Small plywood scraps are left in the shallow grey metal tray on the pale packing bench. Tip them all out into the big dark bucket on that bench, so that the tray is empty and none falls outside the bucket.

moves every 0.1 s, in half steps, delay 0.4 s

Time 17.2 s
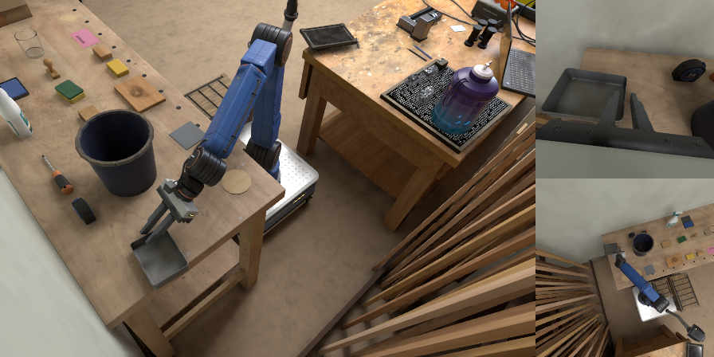C554 R430749373440566455440500580026

R547420539500502500540
R548426537500500500540
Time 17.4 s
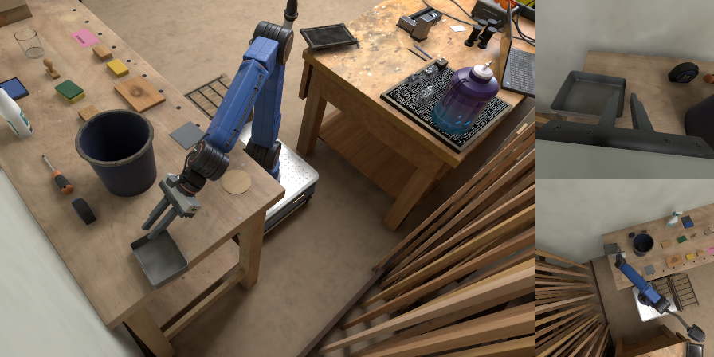C554 R432743375440566455440500580026

R547434537500500500540
R537448529500500500529
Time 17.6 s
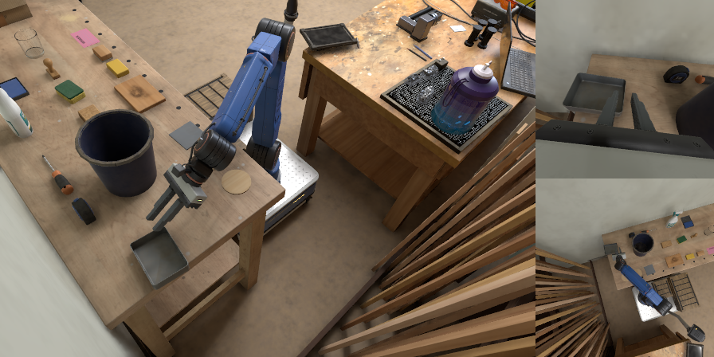C554 R437735379439566455440500580046

R523466521
R511484510
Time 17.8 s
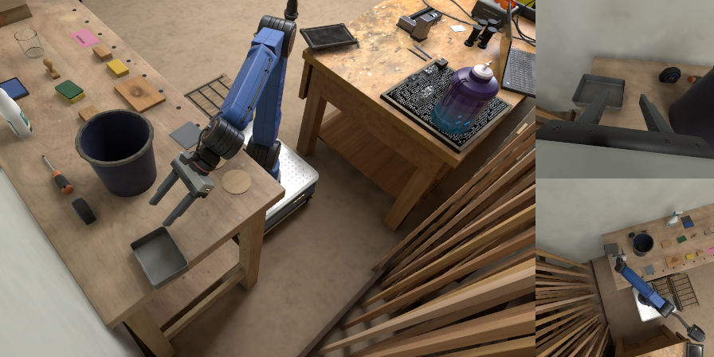C554 R442727383439566455441500581084

R504492506
hold
